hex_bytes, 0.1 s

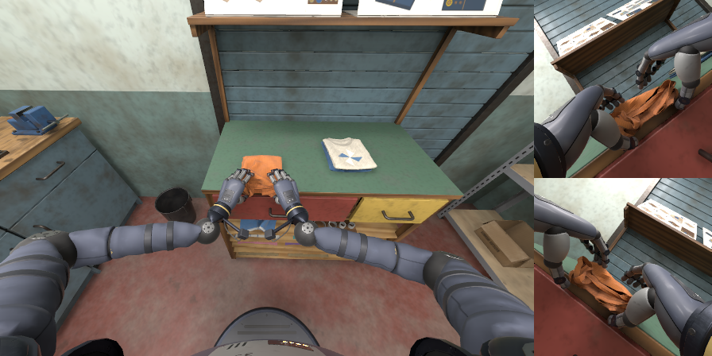R 22 505 430, -28 59 76, -21 -81 55, 75, tips 15 2 124, 21 92 125, 4 92 125, -13 92 122, -28 93 108. L -70 507 432, 32 59 74, -24 81 -54, 75, tips 15 -2 124, 21 -92 125, 4 -91 125, -13 -92 122, -28 -93 108. Base. Head 0 47. Camera 1333, 0 73 68, 100 0 0

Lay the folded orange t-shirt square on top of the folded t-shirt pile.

7F88228058008008003C38008108008008008008008008007FF7D78007FC7E68107FD7E67F97E67F47E63D580080080080180F8007FF80D80080C80F800800800800800800800800800
